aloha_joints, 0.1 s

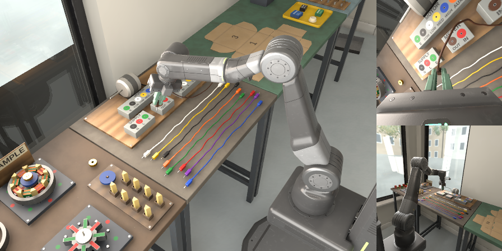R joints -15 33 65 4 61 49, 674 112 953, 32 15 -93, -53 -79 -31, 11. Torso joints 305. Base. Camera -49 845 1839, 44 -55 -71, -80 -60 -3
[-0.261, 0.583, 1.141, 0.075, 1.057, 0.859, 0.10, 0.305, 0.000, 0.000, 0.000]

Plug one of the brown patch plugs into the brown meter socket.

[-0.263, 0.547, 1.220, -0.012, 0.948, 0.777, 0.00, 0.305, 0.000, 0.000, 0.000]
